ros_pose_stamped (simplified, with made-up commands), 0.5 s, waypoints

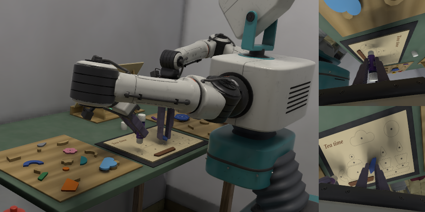R 351 10 40, 0 0 -100, -43 -91 0, 19. L 353 137 79, -10 -70 -71, 99 -14 0, 22. Camera -374 1050 469, 57 -78 -25, -79 -60 9
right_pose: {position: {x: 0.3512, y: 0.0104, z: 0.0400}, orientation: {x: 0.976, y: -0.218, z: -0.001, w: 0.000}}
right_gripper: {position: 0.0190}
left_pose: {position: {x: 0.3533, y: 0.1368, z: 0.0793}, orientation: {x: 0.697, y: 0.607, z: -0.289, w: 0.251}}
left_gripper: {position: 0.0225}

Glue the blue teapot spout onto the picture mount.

right_pose: {position: {x: 0.3496, y: 0.0109, z: 0.0187}, orientation: {x: 0.976, y: -0.217, z: -0.001, w: 0.001}}
right_gripper: {position: 0.0132}
left_gripper: {position: 0.0004}
